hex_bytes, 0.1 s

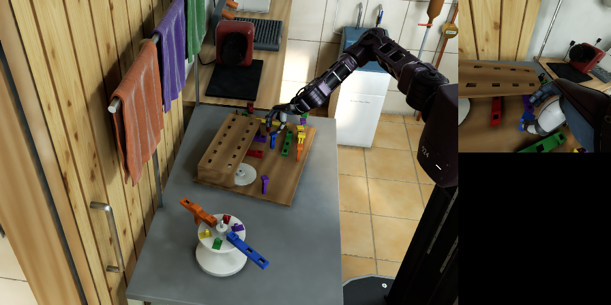R 176 985 1302, -29 94 -19, -55 0 84, 33, tips 12 16 104, 20 62 105, 5 62 105, -8 34 56, -18 33 50. Base. Camera 1093, 1 65 76, 100 -2 0

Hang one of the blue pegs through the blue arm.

7E27F8843800800800954800800800800800800800800800800800800800800800800800800
